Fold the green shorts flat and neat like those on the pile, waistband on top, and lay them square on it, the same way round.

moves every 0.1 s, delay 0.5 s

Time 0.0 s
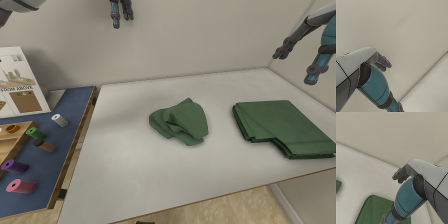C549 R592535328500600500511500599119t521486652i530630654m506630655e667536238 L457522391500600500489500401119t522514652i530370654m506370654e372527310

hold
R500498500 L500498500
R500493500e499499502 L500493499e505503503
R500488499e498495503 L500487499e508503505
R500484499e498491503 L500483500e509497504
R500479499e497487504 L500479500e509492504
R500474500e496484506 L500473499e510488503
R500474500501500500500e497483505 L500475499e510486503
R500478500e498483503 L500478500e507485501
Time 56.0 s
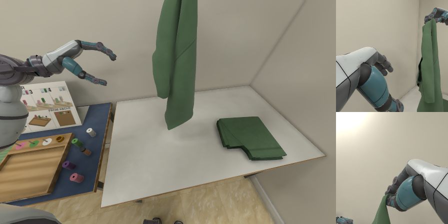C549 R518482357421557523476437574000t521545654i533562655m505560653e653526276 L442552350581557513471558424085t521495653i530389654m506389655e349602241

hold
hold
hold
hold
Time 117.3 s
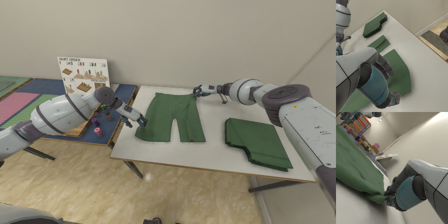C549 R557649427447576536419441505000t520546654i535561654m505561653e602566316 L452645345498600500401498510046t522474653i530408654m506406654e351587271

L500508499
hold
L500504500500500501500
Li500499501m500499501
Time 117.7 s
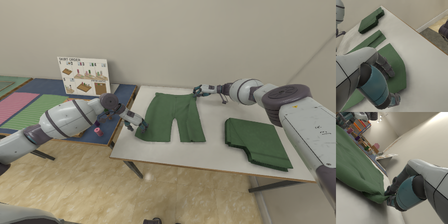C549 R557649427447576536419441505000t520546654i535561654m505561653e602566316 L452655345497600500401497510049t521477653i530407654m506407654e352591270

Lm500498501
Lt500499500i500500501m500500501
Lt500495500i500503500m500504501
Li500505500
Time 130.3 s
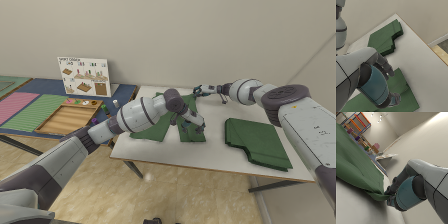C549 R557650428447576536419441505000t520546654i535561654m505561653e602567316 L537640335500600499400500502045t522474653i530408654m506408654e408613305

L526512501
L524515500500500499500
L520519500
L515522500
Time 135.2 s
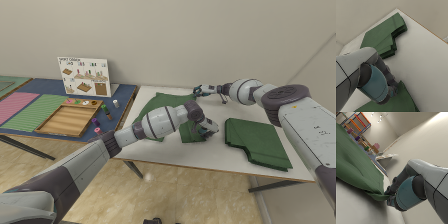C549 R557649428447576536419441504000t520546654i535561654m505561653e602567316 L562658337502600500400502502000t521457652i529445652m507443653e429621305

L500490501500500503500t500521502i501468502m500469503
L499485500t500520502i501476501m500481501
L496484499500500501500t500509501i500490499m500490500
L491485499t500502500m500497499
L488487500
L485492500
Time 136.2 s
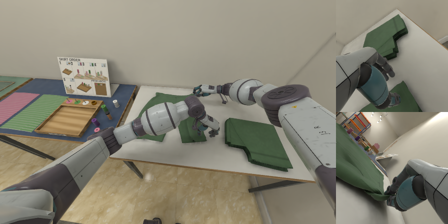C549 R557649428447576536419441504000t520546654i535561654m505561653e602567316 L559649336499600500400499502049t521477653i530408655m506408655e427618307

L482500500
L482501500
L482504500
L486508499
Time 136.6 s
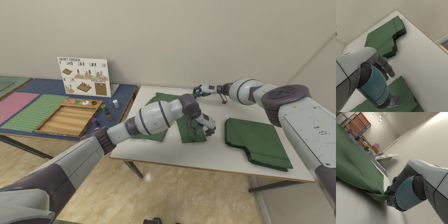C549 R557649428447576536419441505000t520546654i535561654m505561653e602567316 L551648336499600500400499502048t521477653i530408655m506408655e420617306

L490513499
L495515499
L498515500
L500512500
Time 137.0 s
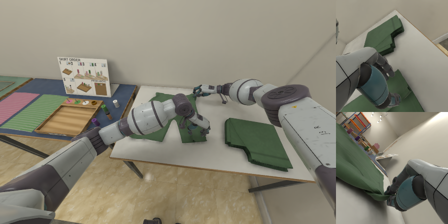C549 R557650428447576536419441505000t520546654i535561654m505561653e602567316 L543648336499600500400499502048t521477653i530408655m506408655e412616304

L500508500
L500504500
hold
hold
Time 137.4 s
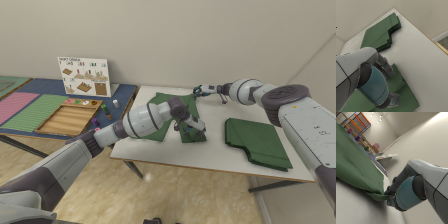C549 R557649428447576536419441505000t520546654i535561654m505561653e602567316 L540653336499600500400499502048t521477653i530408655m506408655e410617301

Lt500498500i500501500m500501500
L501501500t500495500i500505500m500504500
L502502500t500494500i500506500m500505500
Lt500495500i500506500m500505500
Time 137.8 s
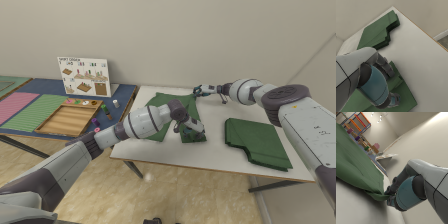C549 R557649428447576536419441505000t520546654i535561654m505561653e602567316 L539656335499600500400499502048t521477653i530408655m506408655e410618301

Lt500496500i500506500m500505500
Lt500496500i500506500m500505500
Lt500496500i500506500m500505500
Lt500496500i500506500m500505500
Lt500496500i500507500m500505500
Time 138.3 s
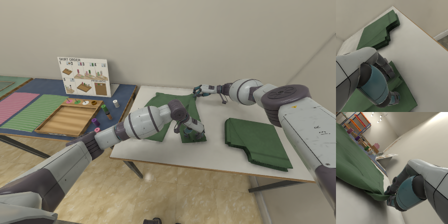C549 R557650428447576536419441505000t520546654i535561654m505561653e602567316 L540657335499600500400499502038t521471653i530413655m506413655e410618301

Lt500495500i500507500m500505500
Lt500495500i500507500m500505500
Lt500495500i500507499m500505500
Lt500495500i500508499m500505500
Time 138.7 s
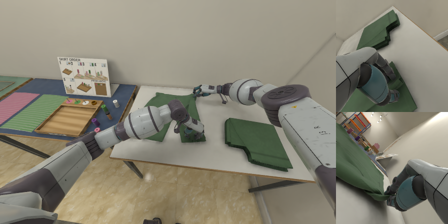C549 R557650428447576536419441505000t520546654i535561654m505561653e602567316 L540657335499600500400499502027t521467653i530420655m506419655e410618301

Lt500495500i500507500m500505500
Lt500495500i500506500m500505500
Lt500494500i500507499m500506500
Lt500494500m500506500
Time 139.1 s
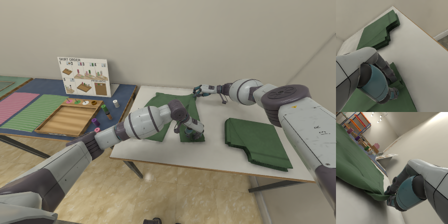C549 R557650428447576536419441505000t520546654i535561654m505561653e602567316 L540657335499600500400499502014t522461653i530429655m506425655e410618301

Lt500493500m500506500
Lt500496499m500506500
Lt501490497i500507498m500503499
Lt502479493i499514495m501506497
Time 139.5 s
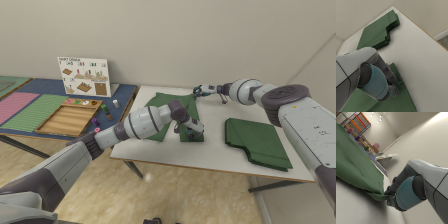C549 R557650428447576536419441505000t520546654i535561654m505561653e602567316 L540657335499600500400499502003t521457654i530435655m506431655e410618301

Lt503470489i499519492m501508495
Lt503467487i499520491m501508495
Lt504468488
hold
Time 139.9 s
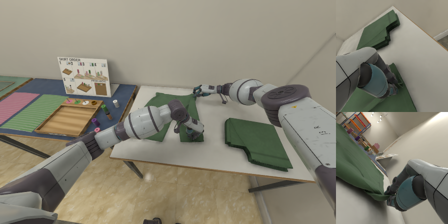C549 R557650428447576536419441505000t520546654i535561654m505561653e602567316 L540657336499600500400499502000t521456655i530436655m506437655e410618301

hold
R500499500 L500497500
R500497500499501500500 L501493500
R499494501499502500500 L501487500
R499491500499503500500 L501481499
R497489499498503500500 L501475499
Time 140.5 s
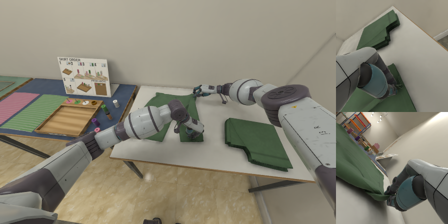C549 R557650428447576536419441505000t520546654i535561654m505561653e602567316 L540657335499600500400499502000t519456654i526438654m506438654e410618301

R495486500498504500500 L501470499
R493485501497505500500 L501468499
R491484501497505500500 L500467499
R489484500497505500500 L499467500
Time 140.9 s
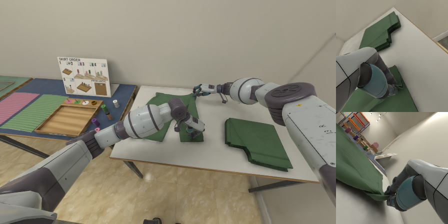C549 R557647428448577537419441508000t520546654i535561654m505561653e605563315 L540651335499600500400499502000t519456654i526438654m506438654e410617302

R488483501497506500500 L498467499
R486483501497507500500 L495468500
R484483501497507500500 L492468501
R482484502496507500500 L488470501
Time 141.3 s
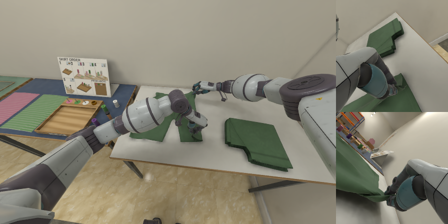C549 R554641428450578537420442515000t520546654i535561654m505561653e611554314 L540637335499600500400499502000t519456654i526438654m506438654e411612307

R480485502496506500500 L485471501
R478485502497506500500 L482472501
R477485502497507500500 L480473501
R476486503497507500500 L478476502
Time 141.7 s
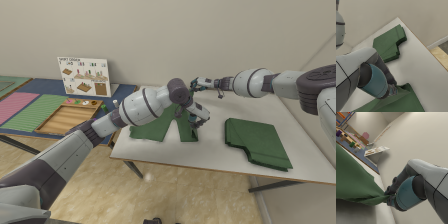C549 R548634429454580538422443526000t520546654i535561654m505561653e615545313 L538623335499600500400499502000t519456654i526438654m506438654e411607311

R475487503496507500500 L476479502
R473491503496508500500 L473484502
R471494504496508500500 L470490503
R472498503496507500500 L468497503500501500500
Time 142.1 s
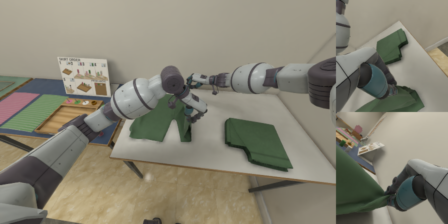C549 R538628429458583538425445537000t520546654i535560654m505561653e616539313 L531611335499600500400499502000t519456654i526438654m506438654e406601313

R474499504497506499500 L467500502500502500500
R477501503497506499500 L467503502499502500500
R478501503498505499500 L468505503499502500500
R480503503498505499500 L468505503499502500500
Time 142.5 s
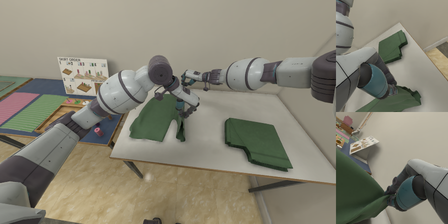C549 R527624431462585537430448549000t519546654i535560654m505561653e613536315 L519604337499600500400499502000t519456654i526438654m506438654e396597311

R481503503498505499500i494484493 L468505502500502501500
R481503503497504499500 L467507502500502501500
R481502503497504500500 L467508502500502500500
R482503504498505499500i496482492 L467508502499502500500e473491480
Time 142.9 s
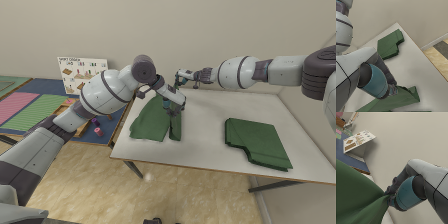C549 R517624432466587535434451558000t519546654i535560654m505561653e609536317 L505605338500600500400500505000t519456654i526438654m506438654e384595304

R482505503498505499500 L468509502499502500500
R483505503498505499500 L469510503
R483506503498504499500 L470512503500501500500
R483506504498502499500 L472515502
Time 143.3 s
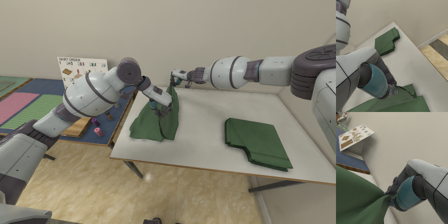C549 R508625433469589533438455564000t518546654i532561655m505562653e604538319 L490608339500600500400500508000t519456654i526438654m506438654e372593296

R485509503498502498500 L473518501
R486510503499502498500 L474521501
R487512503499501499500 L476523502
R489512503499501499500 L478525502
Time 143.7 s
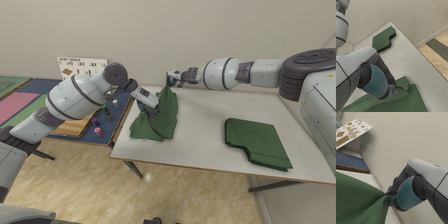C549 R500628434473591532442458570000t518546654i531561654m505562653e599542322 L476612340500600500401500510000t519456654i526438654m506438654e362590286

R490512503499502498500 L479526502
R490513503499502498500 L481526501
R492512503499501499500 L482525501
R494510502499501499500 L486522500
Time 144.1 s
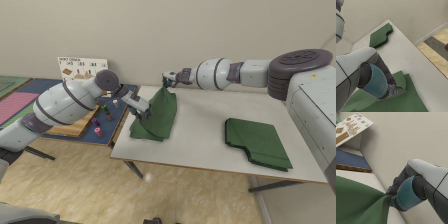C549 R494632435475592529442462572000t518546654i531561654m505562653e592543324 L465621341500600500401500511000t519456654i526438654m506438654e355588278

R496508502 L490518500
R498506502500501499500 L493511500
R500504501 L496507500
R500501501
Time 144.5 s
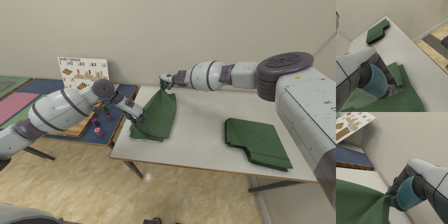C549 R490638436478593528443464574000t518546654i531561654m505562653e586546326 L457632342500600500401500511000t519456654i526438654m506438654e351588271

L500501499
hold
hold
R500501501 L499501499
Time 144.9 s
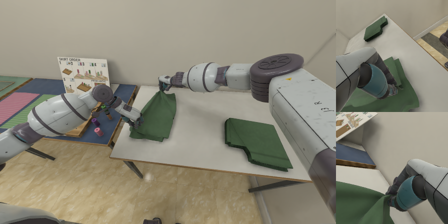C549 R488640436479594527443466575000t518546654i531561654m505562653e583547326 L453638342500600500401500511000t519456654i526438654m506438654e350588268

R499502501 L497503499
R498503500 L493505498
R496505500 L490508497
R495507500 L488511496
R494509500 L488513496
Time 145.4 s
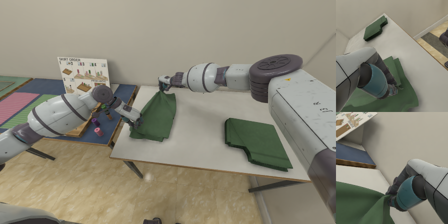C549 R488641436479594527443466575000t518546654i531561654m505562653e583548327 L453638342500600500401500511000t519456654i526438654m506438654e350588268

R493510500 L488514497
R493511500 L488515497
R494510500 L490513498
R495509501 L492512498
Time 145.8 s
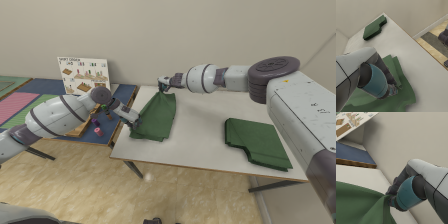C549 R486643436479594527443466575000t518546654i531561654m505562653e581550327 L450641341500600500401500511000t519456655i526438654m506438654e348587265

R496506502 L495509499
R498504501 L497506499
hold
hold
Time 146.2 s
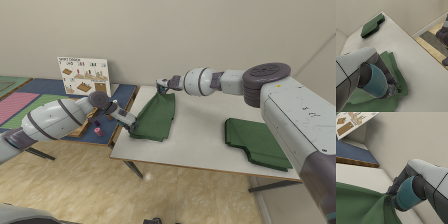C549 R483647435479594527443466575000t518546654i531561654m505562653e579555326 L444647340500600500401500511000t518456654i526439654m506439654e346586262

R502500501
hold
hold
R503499501
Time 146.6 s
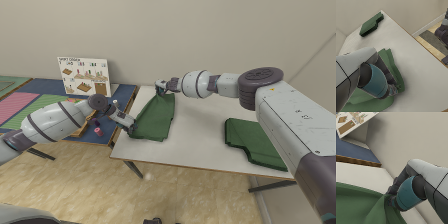C549 R481650435479594527443466575000t518546654i531561654m505562653e578557326 L442650340500600500401500511000t518456654i526439654m506439654e346587261

R504497501
R507494501
R511493500
R515495500
R517497500
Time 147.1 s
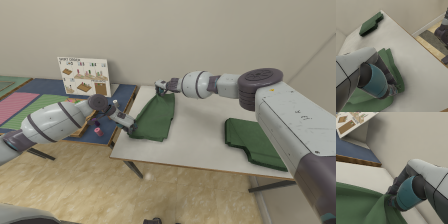C549 R481650435479594527443466575000t518546654i531561654m505562653e578558326 L442650340500600500401500511000t518456654i526439654m506439654e346587261

R516500500
R514503500
R511504501
R508503502
